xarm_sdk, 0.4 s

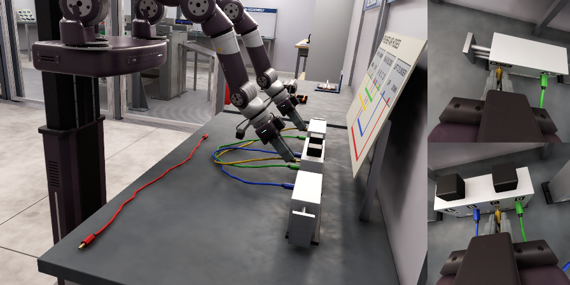R 613 -31 68, 68 1 -74, 1 -100 0, 13. L 626 311 66, 67 0 -74, 0 -100 1, 13. Base. Camera 674 -1047 449, -26 91 -34, 95 30 6
right.set_servo_cartesian([613.3, -31.2, 67.8, -180.0, -42.6, 0.7])
right.set_gripper_position(115)
left.set_servo_cartesian([625.6, 310.8, 66.1, 179.6, -42.4, 0.2])
left.set_gripper_position(115)
base.move(0.0, 0.0, 0.0)

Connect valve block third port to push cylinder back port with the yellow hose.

right.set_servo_cartesian([613.0, -28.6, 63.3, -179.8, -43.0, 0.5])
right.set_gripper_position(0)
left.set_servo_cartesian([630.7, 310.2, 66.4, 179.5, -43.0, 0.0])
left.set_gripper_position(0)
